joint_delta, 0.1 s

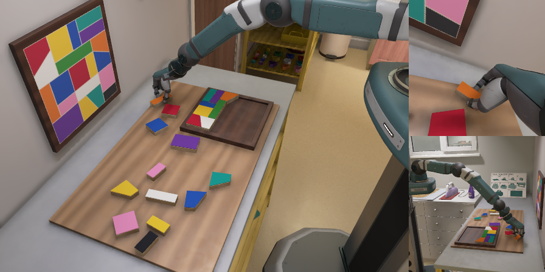R joints 33 86 47 9 16, 698 -385 33, 12 12 -99, 70 -71 0, 13, tips 15 27 124, 16 65 125, 7 45 65. Torso joints 763. Base. Camera 492 621 746, 3 -75 -66, -100 -5 0

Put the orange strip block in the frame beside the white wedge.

R504492535454587487t501506499i501494499m500500500 B500500500
